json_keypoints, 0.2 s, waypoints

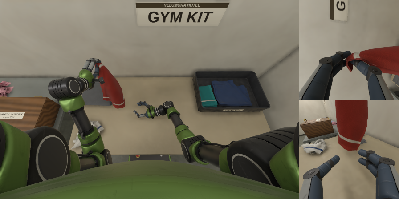R 449 90 155, 40 86 -31, 90 -43 -1, 46, tips 0 -32 145, 12 31 147, -12 31 147. L 537 263 540, 98 -17 -13, -13 2 -99, 0, tips 0 7 145, 12 -4 146, -12 -5 147. Base. Head 0 64. Camera 95 1 1028, 44 0 -90, 0 -100 0
{"right": {"points": [400.2, -13.4, 191.9, 418.9, 104.1, 155.3, 478.4, 76.1, 154.9], "thumb": [0.0, -32.1, 145.4], "index": [11.5, 30.8, 146.5], "middle": [-11.5, 30.6, 146.7]}, "left": {"points": [420.2, 283.3, 556.0, 536.0, 262.8, 530.0, 538.7, 262.4, 549.8], "thumb": [0.0, 6.7, 145.0], "index": [11.5, -4.1, 146.3], "middle": [-11.5, -5.0, 147.4]}, "base": [0.0, 0.0, 0.000], "head": [-0.001, 1.117]}

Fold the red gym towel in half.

{"right": {"points": [398.4, -18.5, 191.3, 411.9, 101.8, 154.7, 483.5, 67.3, 154.2], "thumb": [0.0, -39.1, 145.4], "index": [11.5, 37.8, 146.5], "middle": [-11.5, 37.6, 146.7]}, "left": {"points": [423.2, 275.2, 556.3, 539.4, 257.7, 530.1, 542.1, 257.4, 550.1], "thumb": [0.0, -24.1, 125.1], "index": [11.5, 20.1, 132.2], "middle": [-11.5, 21.9, 132.0]}, "base": [-0.1, 0.0, 0.000]}
